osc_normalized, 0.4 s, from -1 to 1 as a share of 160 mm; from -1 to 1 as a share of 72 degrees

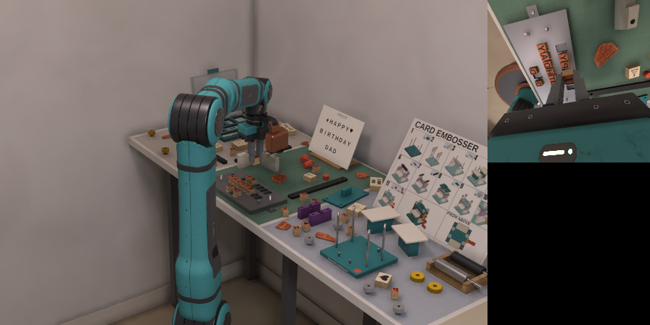R 569 162 906, 1 1 -100, 94 -33 0, 19. Camera -1311 -1061 1904, 75 51 -41, 56 -83 0

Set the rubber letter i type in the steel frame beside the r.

[-0.313, -0.202, -0.234, 0.001, 0.001, -0.016, 1.00]
